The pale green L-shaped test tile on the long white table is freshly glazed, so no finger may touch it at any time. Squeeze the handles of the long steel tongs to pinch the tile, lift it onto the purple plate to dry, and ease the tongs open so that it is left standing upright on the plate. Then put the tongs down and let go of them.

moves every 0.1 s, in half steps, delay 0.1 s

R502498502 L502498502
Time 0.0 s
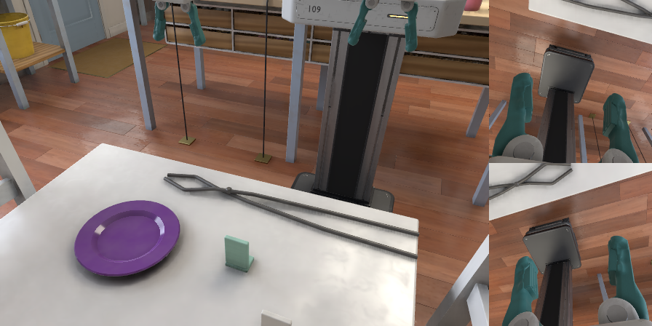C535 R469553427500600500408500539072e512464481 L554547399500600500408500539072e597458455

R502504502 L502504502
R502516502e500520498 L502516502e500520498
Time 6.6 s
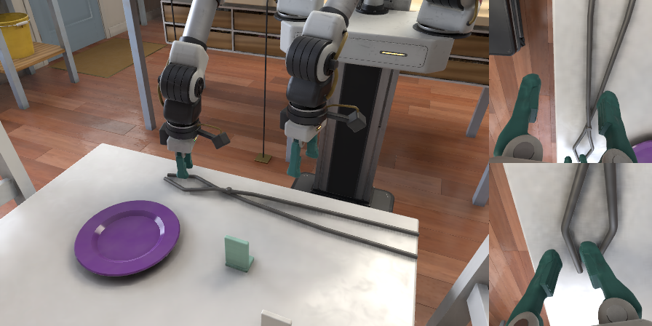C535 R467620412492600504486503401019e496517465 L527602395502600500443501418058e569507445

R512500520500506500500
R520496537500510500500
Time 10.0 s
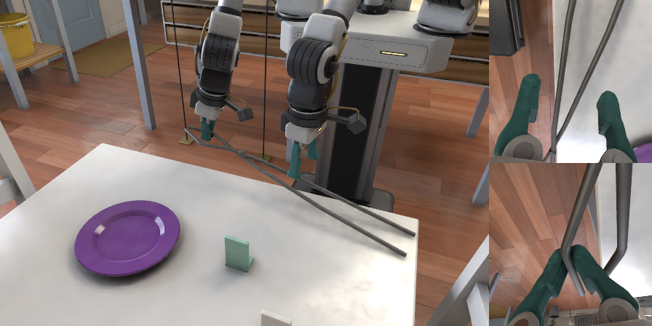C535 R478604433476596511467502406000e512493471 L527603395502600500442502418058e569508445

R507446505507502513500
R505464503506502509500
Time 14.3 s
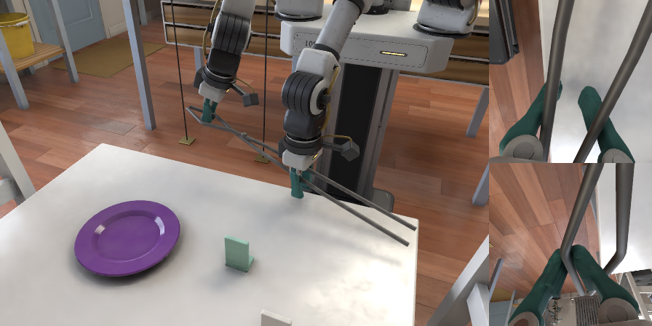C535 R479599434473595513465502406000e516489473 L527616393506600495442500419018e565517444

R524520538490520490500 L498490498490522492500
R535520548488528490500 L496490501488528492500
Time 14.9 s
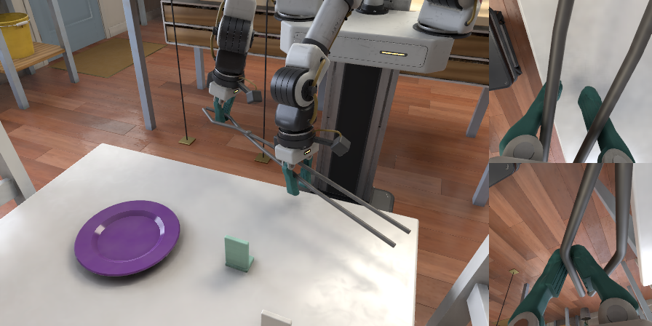C535 R489606447485599507439496420000e516486477 L525615393510598483421498439018e562517449

R556510542491534496500 L492492500493534497500
R559508539493534497500 L492492502494534499500
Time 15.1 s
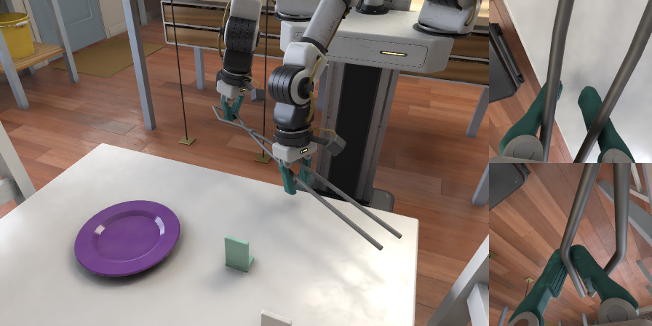C535 R493607450487599506433495426000e519484478 L524615393510598481416498447018e562516449

R562508534495536497500 L490494502494534499500
R563508530495534497500 L490494502496534499500
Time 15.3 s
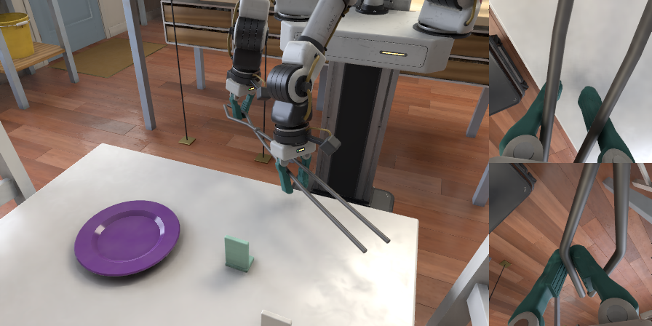C535 R501608455488599505422494438000e522483478 L523614393507597477408497460018e562515450

R565504525496534499500 L489494504496534501500
R568504521498534498500 L489494504496534501500
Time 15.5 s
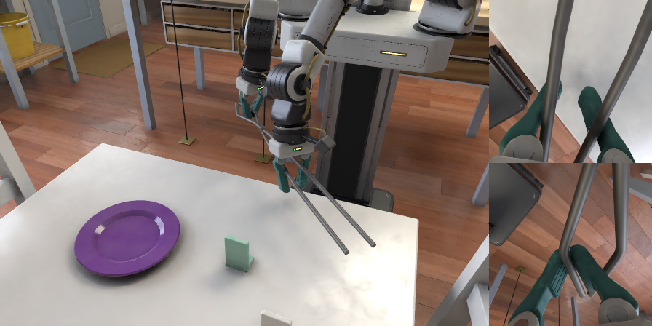C535 R507609457489599504415493448000e526483477 L522614393504597475404497471018e562514450

R569502516498536498500 L489494504498536500500
R570502510500536500500 L489494504498536500500
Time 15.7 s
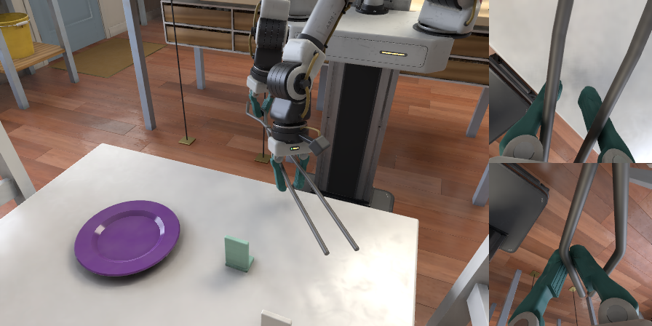C535 R514609459490599505409493459000e530483477 L520614394501596473401497484018e563514450

R571500506500536500500 L489494504498534500500
R570498502500534500500 L489496506500534500500
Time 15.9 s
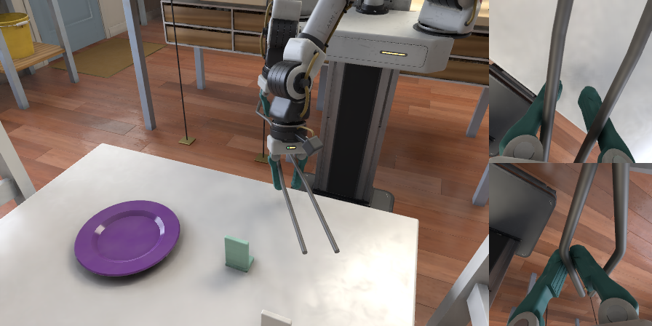C535 R521609459491599506405493471000e535483477 L519614394498596473400497496018e564513449

R569498498500534498500 L489496506500534502500
R568498494500536498500 L489496506500536502500
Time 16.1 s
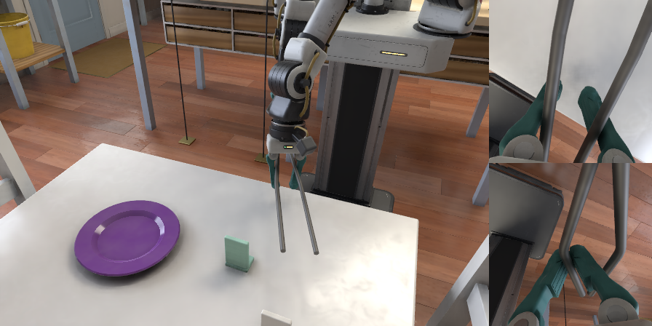C535 R526609459491599507402493479000e539482477 L518614394496596474400497505018e565512448

R567498488500536500500 L489494506500534500500
R564498485500534500500 L489494504500534500500
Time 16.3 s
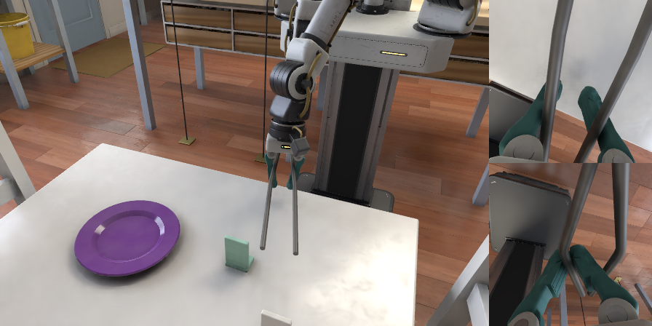C535 R532609459492599508401493492000e544483477 L517614395492596474402497518018e566512446

R558498482500530500500 L489494506500530502508
R542498485500522498500 L493496504500522502500
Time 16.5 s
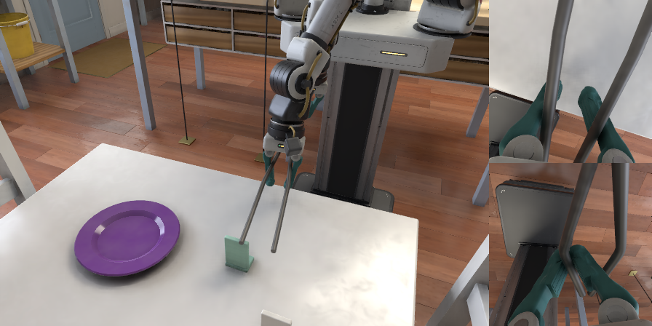C535 R539609457493599509400493504000e547484477 L515614395489596476405497530018e567512445

R527498490500514498500 L497496505500514500500
R513498495 L498496502500508500500
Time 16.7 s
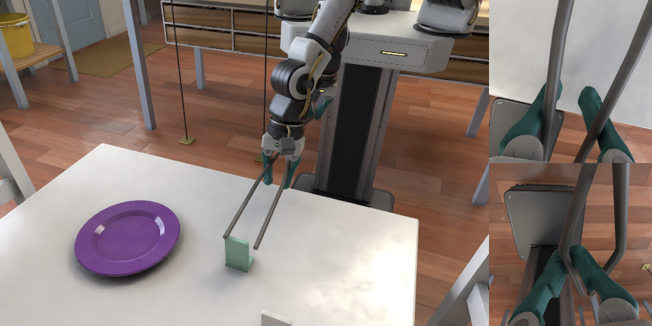C535 R542609455494599509401493511000e548484477 L515614395487596476407496536019e567512444

R506498499500502500500
R502498502
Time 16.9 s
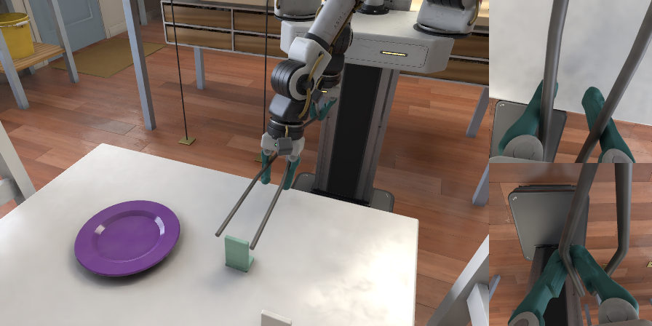C535 R543609455495599509401493513000e549484477 L514614395487596477408497539026e568512444

hold
hold
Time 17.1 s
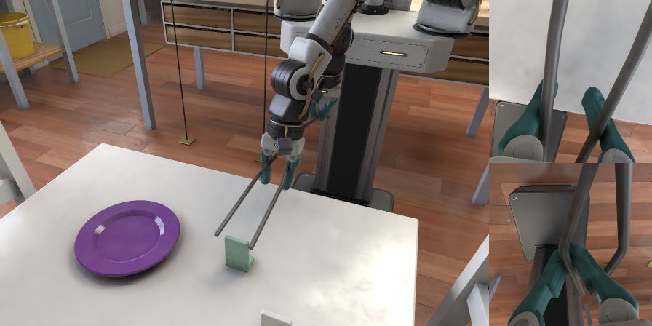C535 R543609455494599509401493513000e549484477 L514614395487596477408496539026e568512444

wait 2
R498500502 L498498502
R498502500 L498500502
R498506500 L498504502
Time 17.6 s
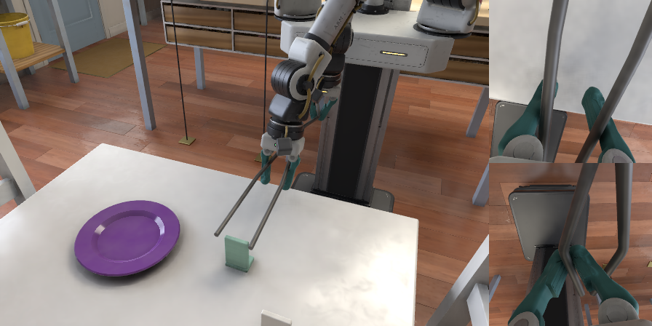C535 R543610455494599509401493513000e549484476 L514614396487596477408496538026e567512444

R498510500 L498508502
R500516502 L500514502
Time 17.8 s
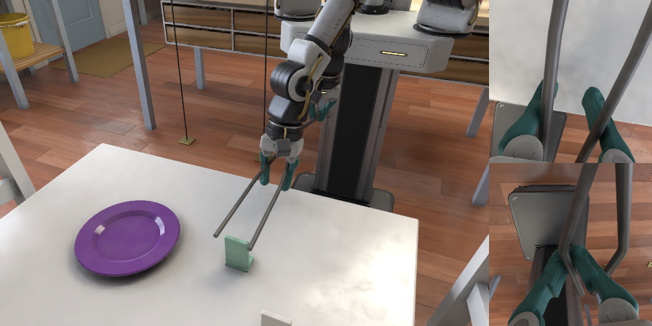C535 R543611455494599510401493513000e549485475 L514615396487596477408496538026e567513444

R500518502 L502516502
R502518502 L502516502
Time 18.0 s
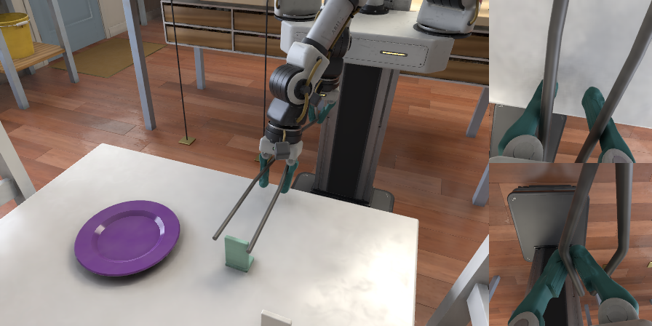C535 R543613455494599510401493513000e549487473 L514617396487596477408496538026e566515444

R502514502 L500512502
R500508502 L500506502
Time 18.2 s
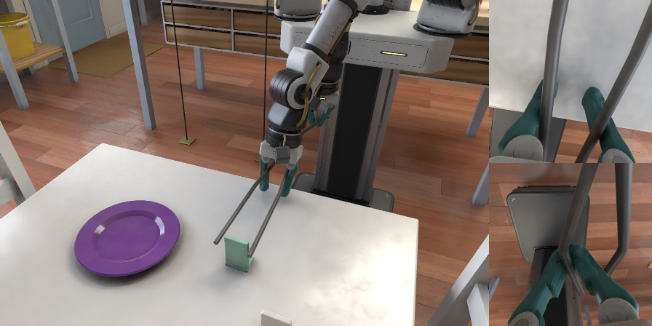C535 R543615455494599510401493513000e549488472 L514619396487596477408496538026e566516443

hold
hold
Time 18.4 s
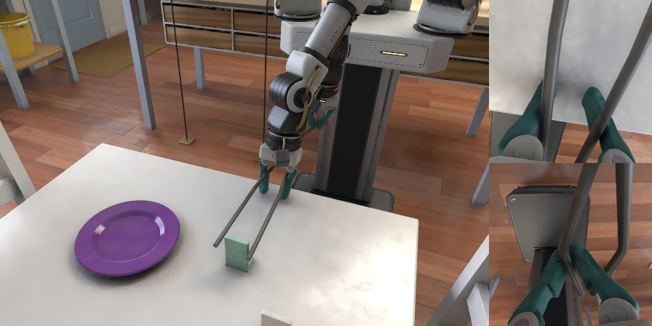C535 R543615455494599509401493513000e549488471 L514620395487596477408496538026e566516443

hold
L502496502500500500490
L502496502500500500490
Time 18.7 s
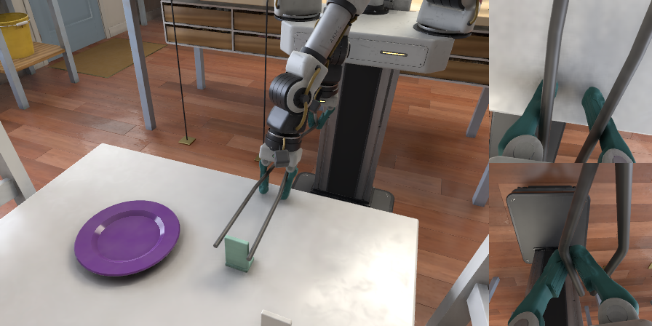C535 R543615455494599509401493513000e549488471 L514620396487596477408496538026e566516443

L502496502500500500490
L500494502500500500490
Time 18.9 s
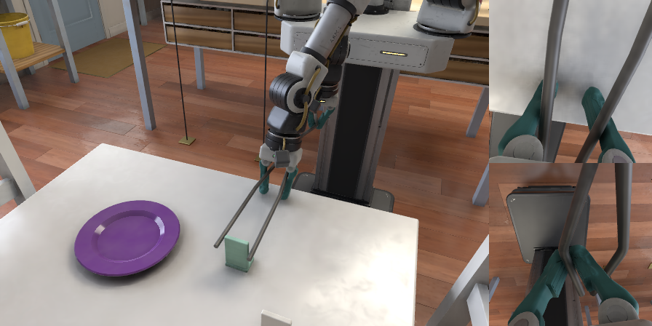C535 R543615455494599509401493513000e549488471 L514620395487596477408496538017e566517443

L500494502500500500492
hold
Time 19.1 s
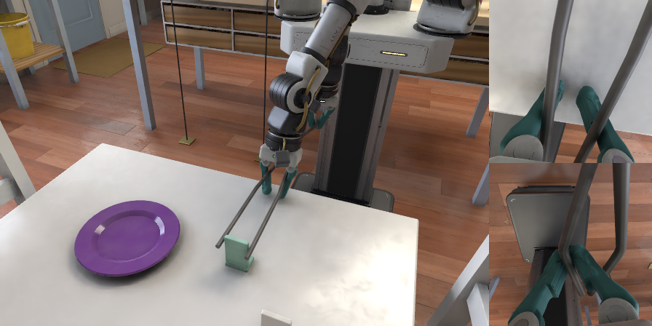C535 R543615455494599509401493513000e549488471 L514620395487596477408497538010e566517443

L503496504498500500497
hold
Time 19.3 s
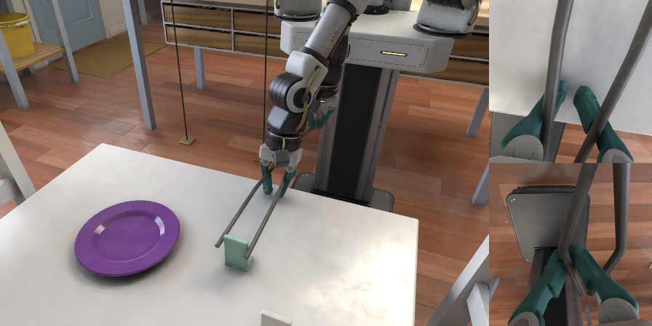C535 R543615455494599509401493513000e549488471 L514620395487596477408497538005e566516444

L502496502500500500506
hold
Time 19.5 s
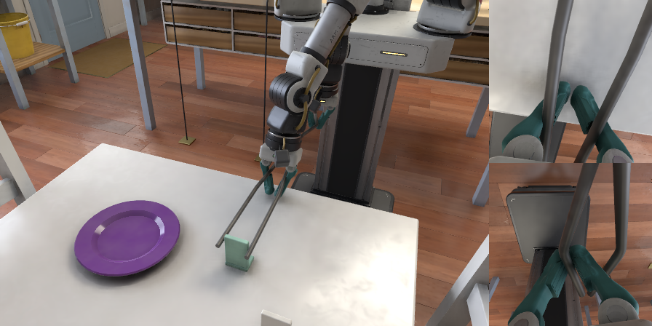C535 R543615455494599509401493513000e549488471 L514620396487596476408497538002e566516444

hold
hold
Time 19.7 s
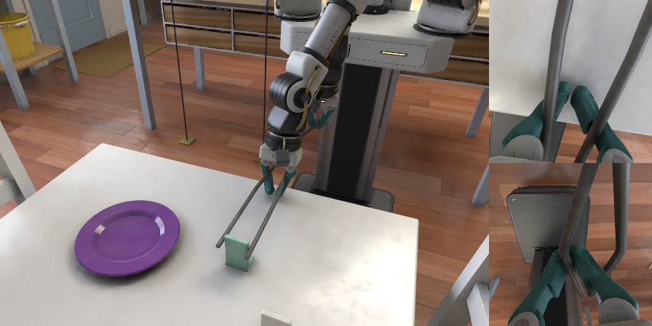C535 R543615455494599509401493513000e549488471 L514620395487596477408497538006e566516444

L500494502500500500497
hold
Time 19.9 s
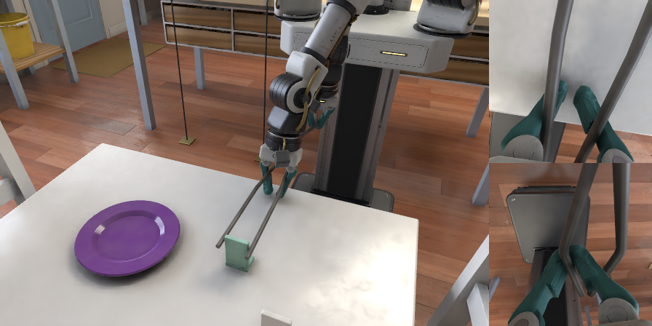C535 R543615455494599509401493513000e549488471 L514620396487596477408497538008e566516444

R502498502
L500496502500500500506
hold
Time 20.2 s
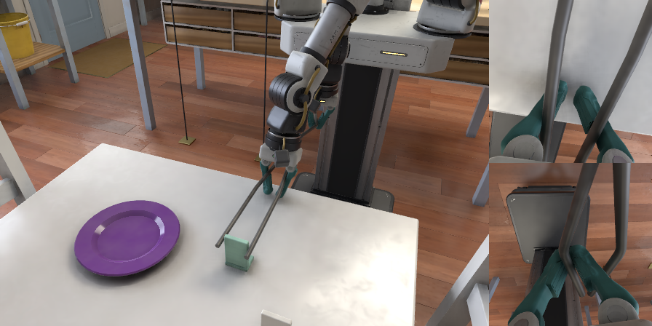C535 R543615455494599509401493513000e549488471 L514620395487596477408497538004e566516444

hold
hold
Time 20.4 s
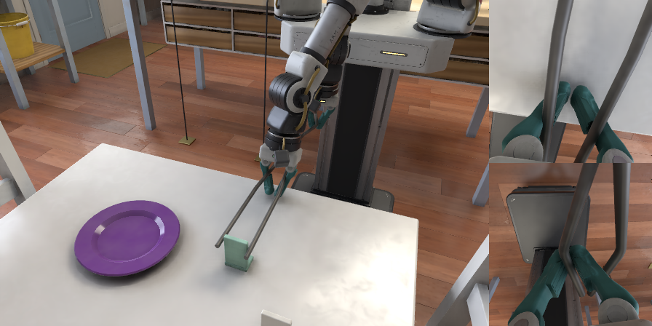C535 R543615455494599509401493513000e549488471 L514620396487596477408497538005e566517444

L502494502
L500492502
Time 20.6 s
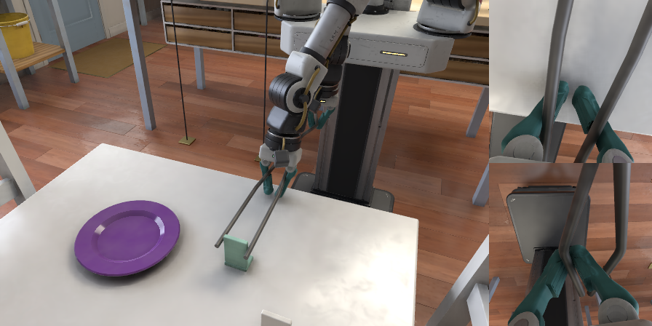C535 R543615455494599509401493513000e549488471 L514620396487596477408497538006e566517444

hold
hold
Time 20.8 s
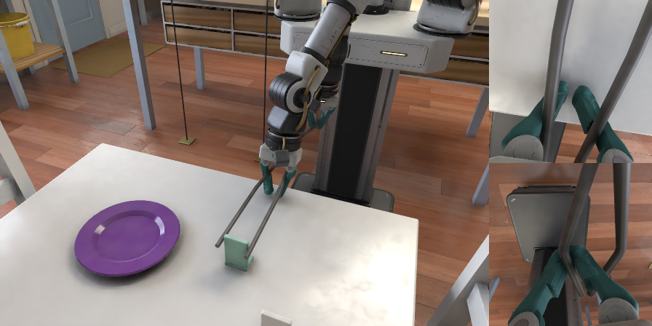C535 R543615455494599509401493513000e549488471 L513620396487596476408497539006e566516444

hold
hold
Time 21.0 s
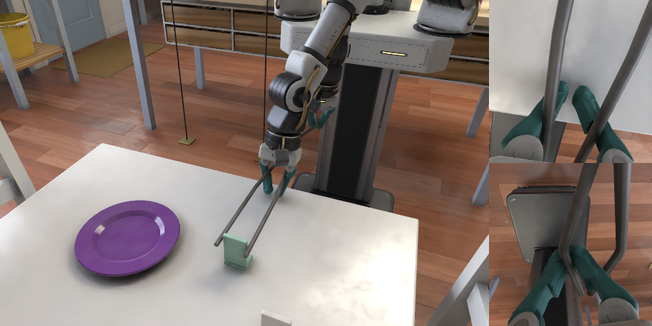C535 R543615455494599509401493513000e549488471 L513620396487596477408497539006e566516444

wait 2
R502488500500502498500 L498488502500502500500
R504480497499504496500 L495478503500504500500
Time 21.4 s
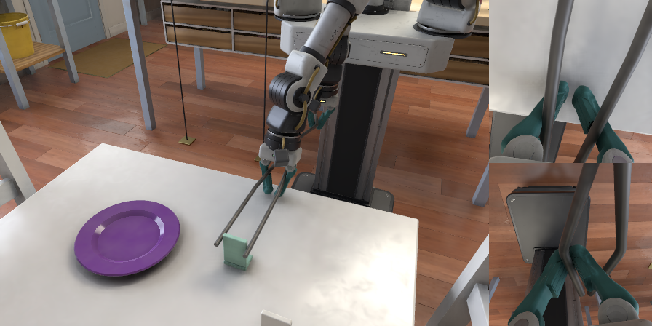C535 R543615455495599509401493513000e548488472 L513620396487596477408497539006e566516444

R509472492498512490500 L484470503500512500500
R511472485496518482500 L473468506498518500500
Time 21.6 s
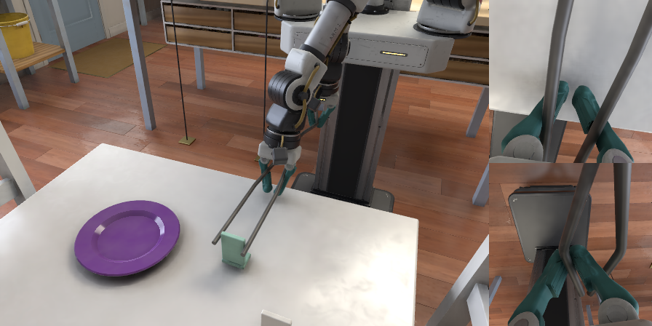C535 R543613454497600509401495515000e546486474 L513618396486596477409497541006e566515444

R512476477496522478500 L464468505498522502500
R511482473493524477500 L462474504498522502500
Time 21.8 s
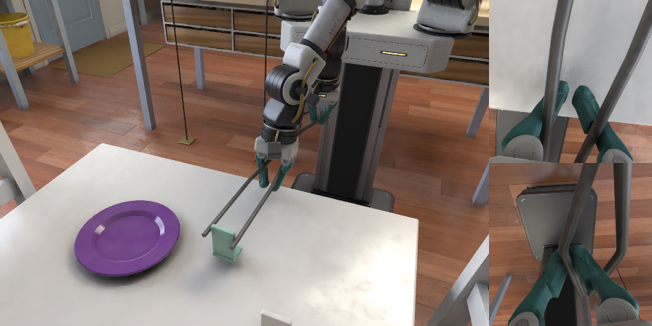C535 R544610452504600508402502522000e541484475 L509615396485596477412497547006e567515443

R510486467491524477500 L462480502500524502500
R507488464491524477500 L462484502500524500500
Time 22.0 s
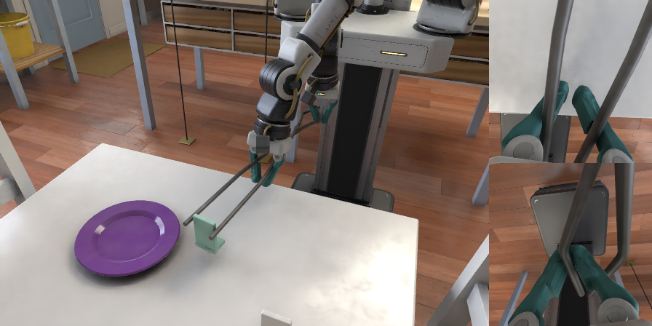C535 R546609448514599504406512532000e536484475 L504613396482596479417496556006e567516443

R504492460491524477500 L461488500498524500500
R501494457489526478500 L457490499498524502500
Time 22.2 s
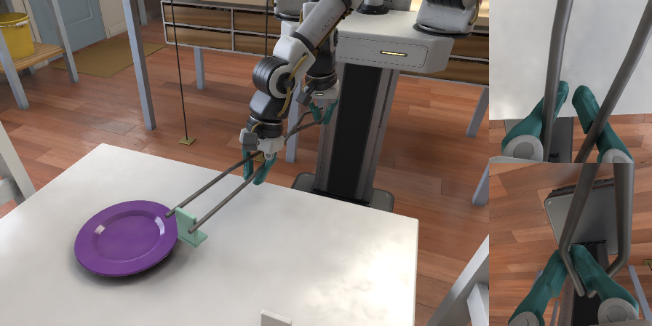C535 R546608444521598500410520539000e530484474 L500612396480596481423497563006e566519442

R498498453487526478500 L456494497498524502500
R496500450485524479500 L454496497498524502500
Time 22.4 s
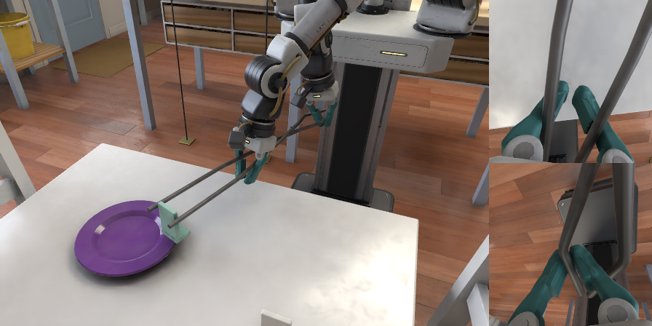C535 R546608440528596494416528546000e524486474 L495611396478596482429497570006e565523441

R494508450487524478500 L456504497498522502500
R490512453486522481500 L460508496498520502500
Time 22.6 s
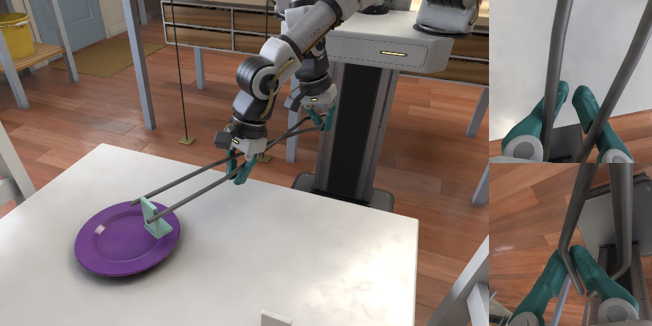C535 R545608436533594489420534550000e517489473 L492612395477596484433497574005e564529441

R493516465489516488500 L473514496498514502500
R496516480492510493500 L485514499500508502500
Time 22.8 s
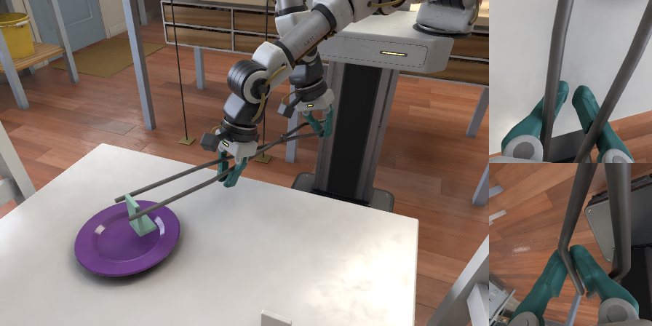C535 R544610430538591482427541555000e510493472 L487614395476596485439497579005e563537441

R500512492 L496508501
hold
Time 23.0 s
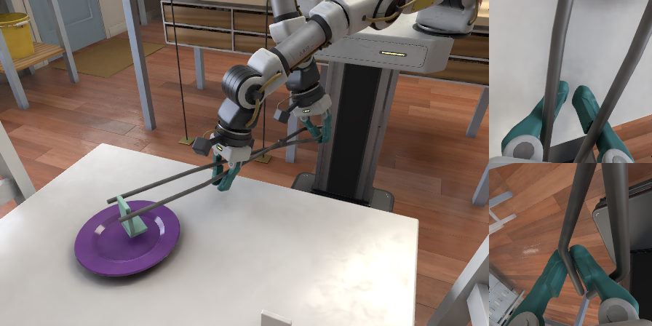C535 R544612429539590480429543555000e508495472 L487615395475596486440496580005e563541442

L502496502
hold
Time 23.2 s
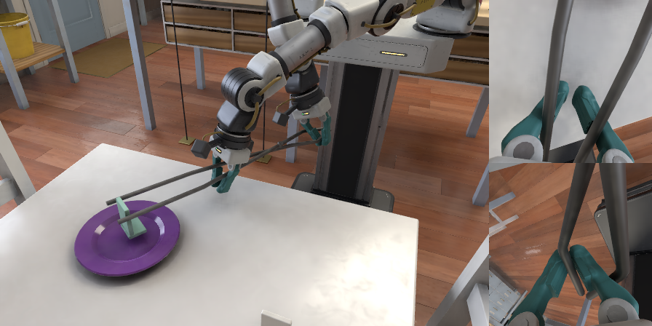C535 R544612429539590480429543555000e507495472 L486615394475596486440496580005e563541442

hold
hold
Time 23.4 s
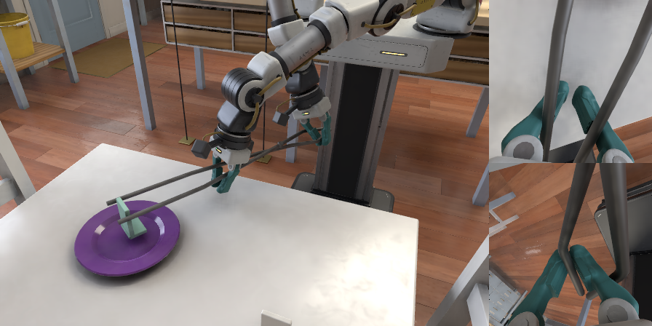C535 R544612429539590479429543555000e507495472 L486616394475596486440496580005e563541442

hold
L504496501
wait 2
L502496502498500500500
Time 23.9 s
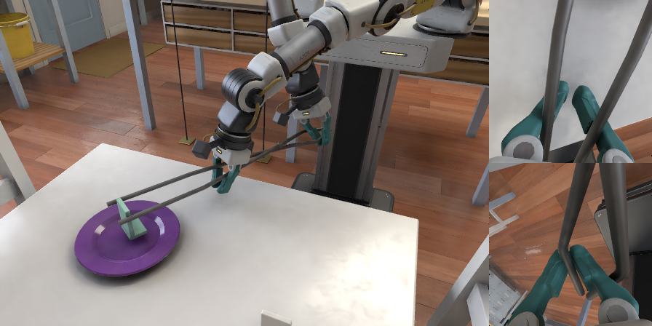C535 R544612429539590480429543555000e507495472 L487616394475596486440496580005e563541442

hold
L502494502
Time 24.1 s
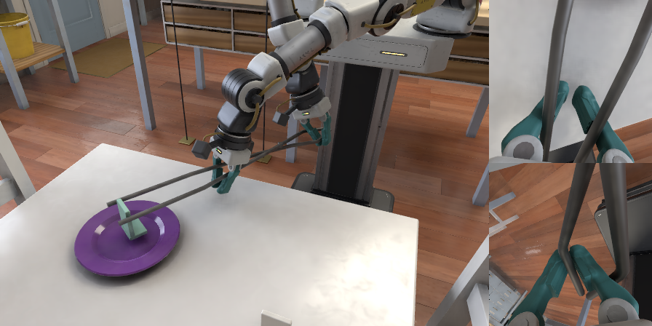C535 R544612429539590479429543555000e507495472 L486616394475596485440497580005e563541442

hold
R502500502 L502498502
R502508502 L504504501
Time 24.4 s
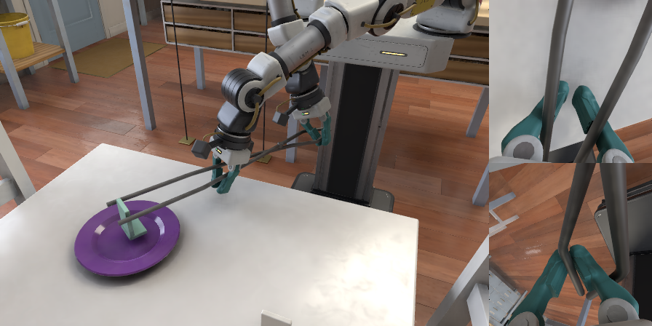C535 R544612429539590479429543555000e507495472 L486616394475596485440497580005e563541442

R502512502 L502510502
R502514502 L502510502
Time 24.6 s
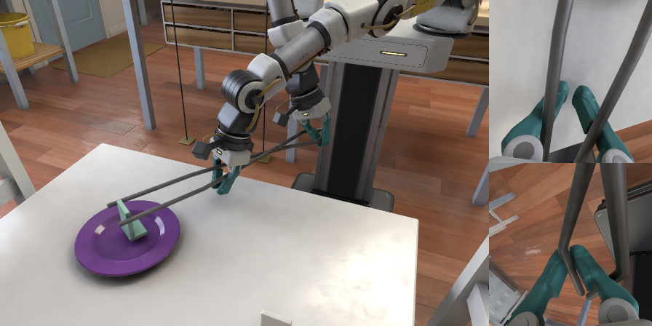C535 R544614429539590480429543555000e506497471 L486617394475596485440497580005e563543442

R502512502 L503510504
R502510502500500500500 L503506504
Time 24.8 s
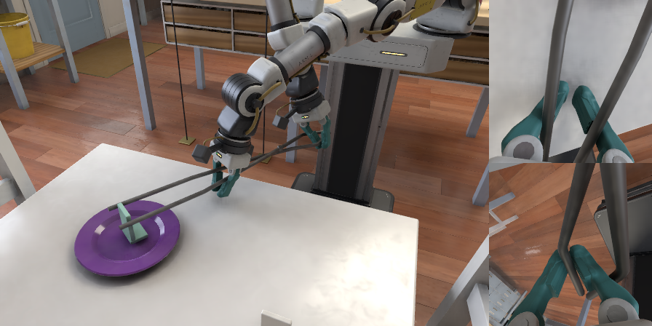C535 R544615429539590480429543555000e506498470 L486619394475596485440497580005e563545443

R502506502 L505502503
hold
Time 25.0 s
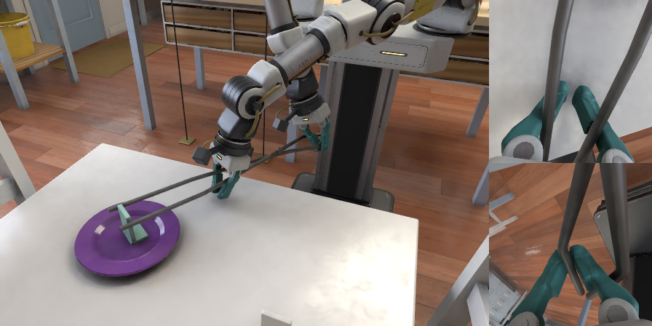C535 R544616429539590480429543555000e505499470 L486619394475596485440497580006e563546443

hold
hold
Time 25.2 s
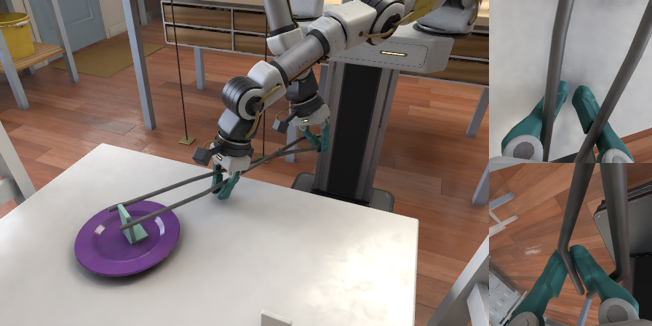C535 R544616429539590480429543555000e505499470 L486620394475596485440497580006e563546443

L505494503
hold
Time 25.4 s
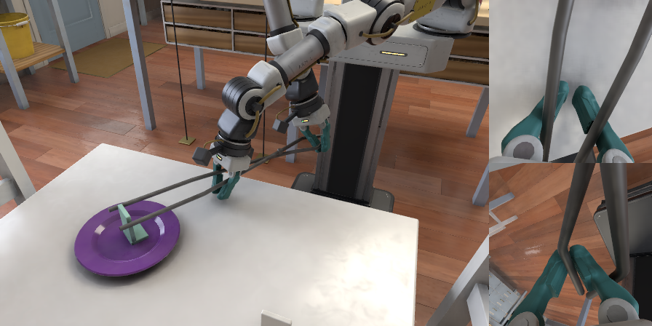C535 R544616429539590480429543555000e505499470 L486620394475596485440497580006e563546443

L502494502
hold
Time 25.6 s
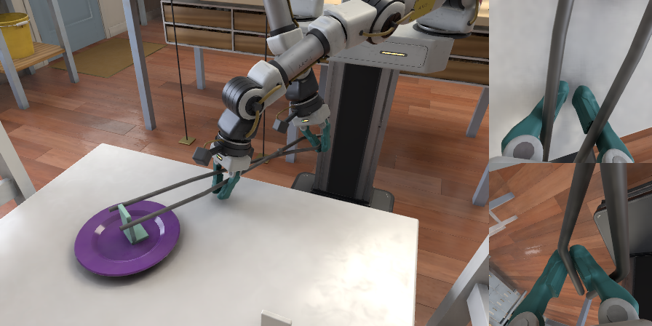C535 R544616429539590480429543555000e505499470 L486620394475596485440497580006e563546443

L502498502498500500511
hold
